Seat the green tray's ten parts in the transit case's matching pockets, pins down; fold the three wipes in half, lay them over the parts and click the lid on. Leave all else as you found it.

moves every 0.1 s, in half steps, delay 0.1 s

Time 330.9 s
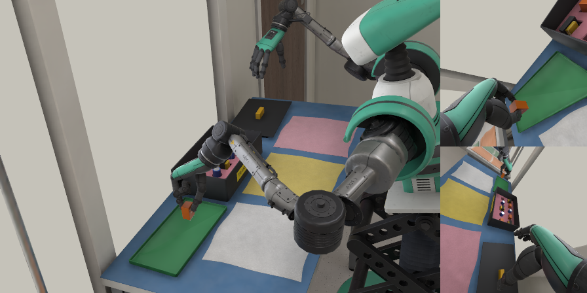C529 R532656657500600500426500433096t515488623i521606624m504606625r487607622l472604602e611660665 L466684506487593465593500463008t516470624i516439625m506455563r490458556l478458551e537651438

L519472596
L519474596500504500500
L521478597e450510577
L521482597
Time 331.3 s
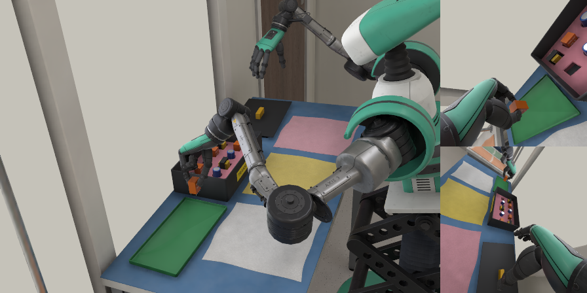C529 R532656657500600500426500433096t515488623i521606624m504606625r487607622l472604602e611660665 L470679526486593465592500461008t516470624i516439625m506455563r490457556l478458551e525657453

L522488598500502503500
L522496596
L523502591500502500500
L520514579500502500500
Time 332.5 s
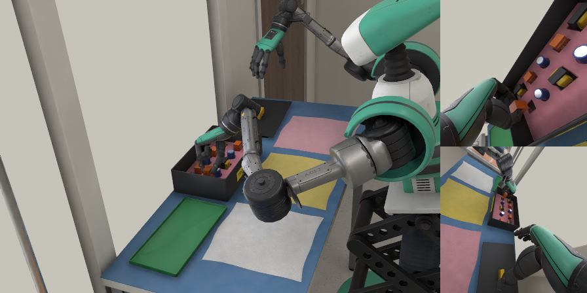C529 R532656657500600500426500433096t515488623i521606624m504606625r487607622l472604602e611660665 L477693558485593465592500460008t516470624i516439625m506455563r490457556l478458551e515665482

L500504500
hold
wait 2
L500500500
L500506500501496498500
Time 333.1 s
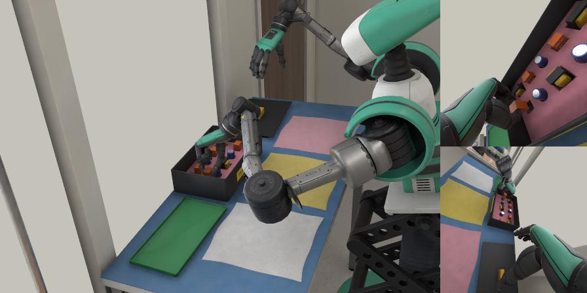C529 R532656657500600500426500433096t515488623i521606624m504606625r487607622l472604602e611660665 L477694558484593466592500460008t516470624i516439625m506455563r490457556l478458551e515666482

L500510500501494498500
L500510500
L500510500500498500500
L500510500
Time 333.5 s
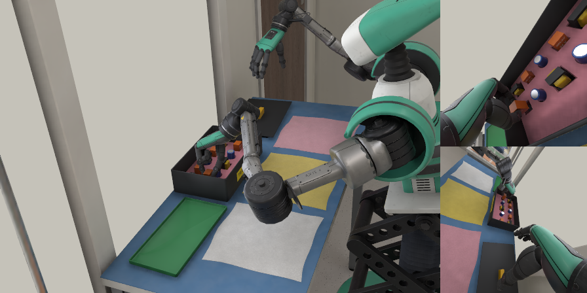C529 R532656657500600500426500433096t515488623i521606624m504606625r487607622l472604602e611660665 L477696558486593466593500462008t516470624i516439625m506455563r490457556l478458551e516666482

L500510500
L501510498
L501512498
L500512500
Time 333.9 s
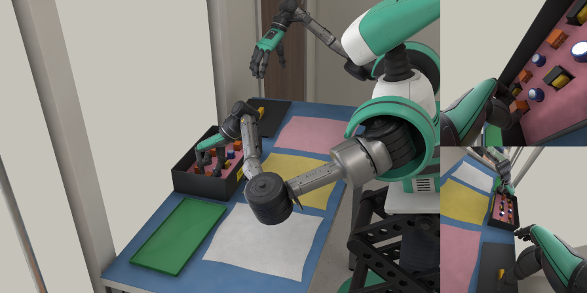C529 R532656657500600500426500433096t515488623i521606624m504606625r487607622l472604602e611660665 L477698558486593466593500463008t516470624i516439625m506455563r490457556l478458551e516667482

L500510500t503487496i501512496r500499500
L500508500
L500508500
L500510500
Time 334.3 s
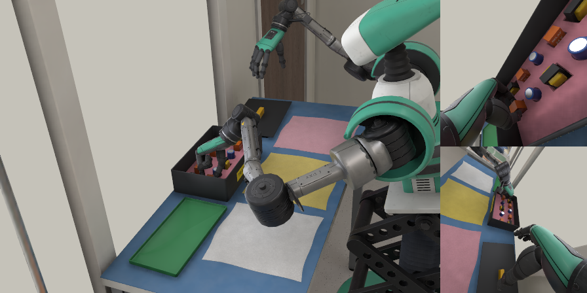C529 R532656657500600500426500433096t515488623i521606624m504606625r487607622l472604602e611660665 L477701558486593466593500463008t517470624i516439625m506455563r490457556l478458551e516668482

L500510500
L500508500
L500500500
hold
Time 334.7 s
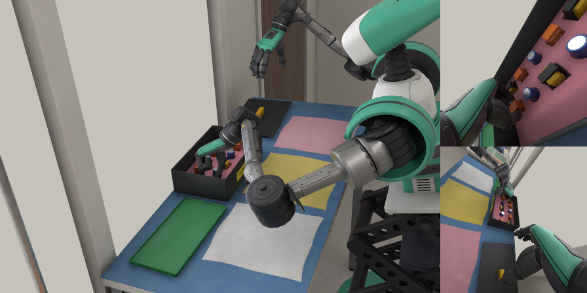C529 R532656657500600500426500433096t515488623i521606624m504606625r487607622l472604602e611660665 L477702558486593466593500463008t516470624i515439625m506455562r490457556l478458551e517669482

L500500500
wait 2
Lt501487496
Lt501489497i502510497
Lt500496499i500504499
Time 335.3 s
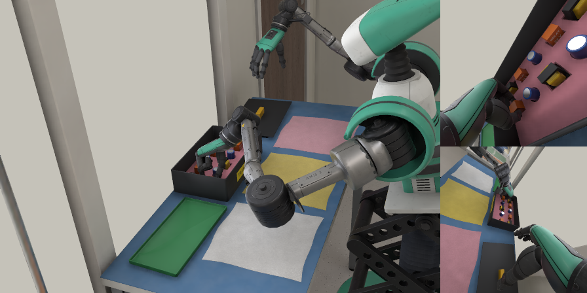C529 R532656657500600500426500433096t515488623i521606624m504606625r487607622l472604602e611660665 L477702558486593466593500463008t516470624i515439625m506455562r490457556l478458551e517669482

Lt500501500i500499500
Li500499500
Lt500502500i500498500
Lt501502500i500498500
Lt501505500i500494500m500500501r500501501l500500501
Lt500505500i500494500m500501505r500502504l500502504
Lt499504500i500495500m500501506r500501503l500501503
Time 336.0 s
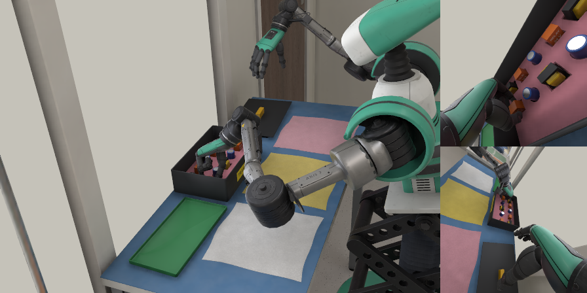C529 R532656657500600500426500433096t515488623i521606624m504606625r487607622l472604602e611660665 L477702558486593466593500463014t517473624i515435625m506455563r490457556l478458551e517669482

Lm500500506r500502506l500501504
Li500498500m500500506r500500504
Lm500500502r500500504l501502504
Lm500500502r500500502
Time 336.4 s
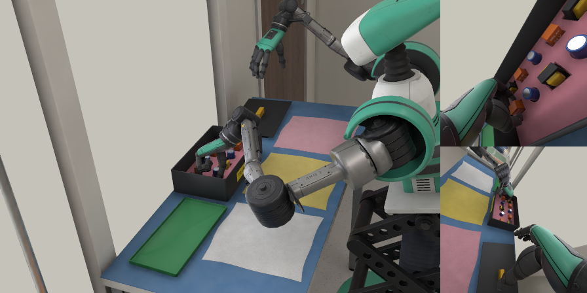C529 R532656657500600500426500433096t515488623i521606624m504606625r487607622l472604602e611660665 L477702558486593466593500463020t516477624i515429625m506456570r490459562l478460555e517669482

Lm500500502r500500502l501501503
Lm500501503r500500502
Lm500500502r500500502
Lm500500501r500501501
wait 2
L501492498
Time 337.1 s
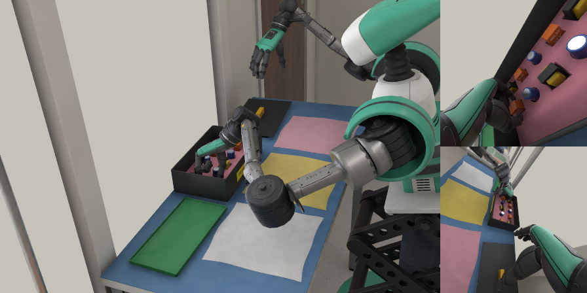C529 R532656657500600500426500433096t515488623i521606624m504606625r487607622l472604602e611660665 L477702558486593466593500463020t516477624i515428625m506456574r490460566l479461559e517669482

L501480498
L500462500
L502446501
L503430502504500498500
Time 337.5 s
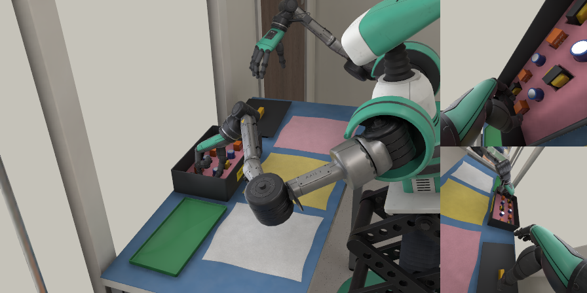C529 R532656657500600500426500433096t515488623i521606624m504606625r487607622l472604602e611660665 L477697558486593466593500463020t516477624i515428625m506456574r490460566l479461559e516668482

L504426501508500496500
L508428503512502494500
L509438505515502494500
L508454506514502495500
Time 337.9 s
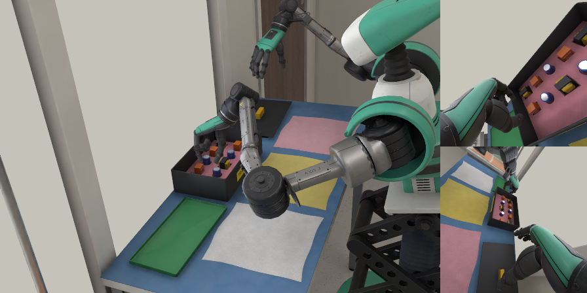C529 R532656657500600500426500433096t515488623i521606624m504606625r487607622l472604602e611660665 L478682559489595472592500462020t516477624i515428625m506456574r490460566l479461559e515663483

L505472504508502496500e496488495
L502488501504502498500
L501496498501500498500
hold
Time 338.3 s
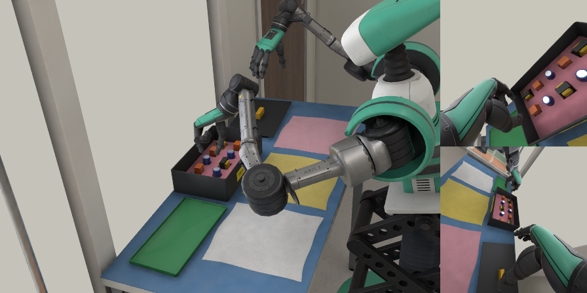C529 R532656657500600500426500433096t515488623i521606624m504606625r487607622l472604602e611660665 L479677560490597478592500461020t516477624i515428625m506456574r490460566l479461559e514661482

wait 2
Ri499500500m500493500r500499500
Ri497500500m500467494r500480501l501492504
Ri495500500m501444473r501448487l503463506
Ri495500500m502449457r502437457l507439486
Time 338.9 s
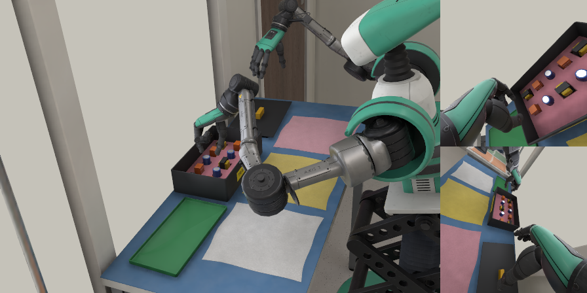C529 R532656657500600500426500433096t515488623i520606624m504595625r487602622l472603603e611660665 L479677560491597478592500461020t516477624i515428625m506456574r490460566l479461559e514661482

Rm502472460r502458447l506446460
Rm501492478r502486461l505473456
Rm501497492r501499487l501496474
Rm500500495r500500498l500500491
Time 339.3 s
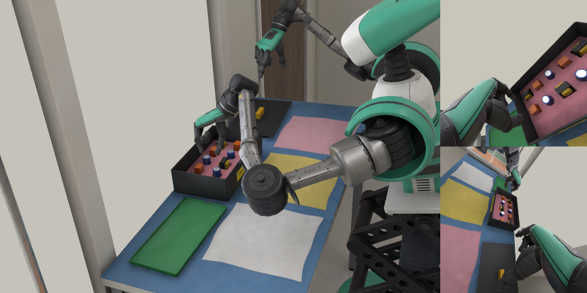C529 R532656657500600500426500433072t515488623i515605624m506544580r490540571l479538572e611660665 L479677560491597478592500461020t516477624i515428625m506456574r490460566l479461559e514661482

Rm500500496r500500498
Rr500500498l500500498 B496501500
Rr500500498l500500498 B484503500
Rr500500498 B468505500
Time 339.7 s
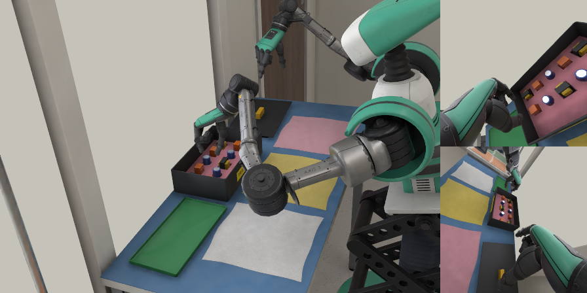C529 R532657657500600500426500433072t515488623i515605624m506543575r490540568l479538563e612660664 L479678560491597477592499461020t516477624i515428625m506456574r490460566l479461559e514661482

Rl500500498 B455507500
B449508500
B449509500
Rl500501499 B456507500
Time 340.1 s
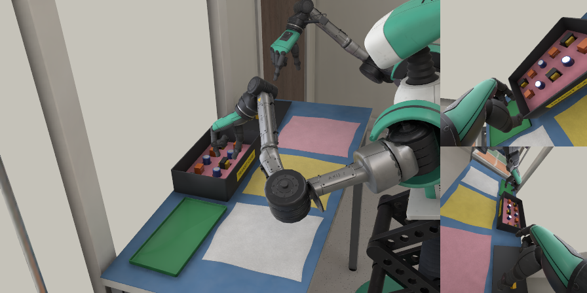C529 R547656647500600500426500433072t515488623i515605624m506543574r490540566l478538560e626660656 L494677551491597478592500461020t516477624i515428625m506456574r490460566l479461559e528661473

L493504502 B469505500
B486502500
hold
hold
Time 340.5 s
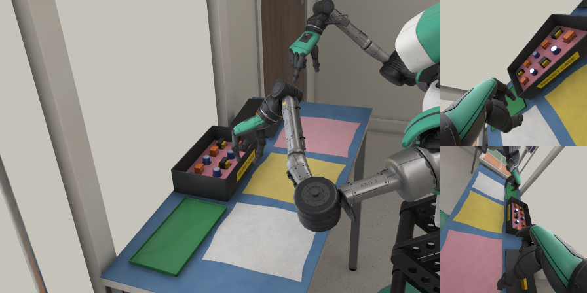C529 R559656640499600500426500433072t515488623i515605624m506543574r490540566l478539559e637660648 L506677543490597478592500461020t516477624i515428625m506456574r490460566l479461559e540661466

hold
hold
hold
hold
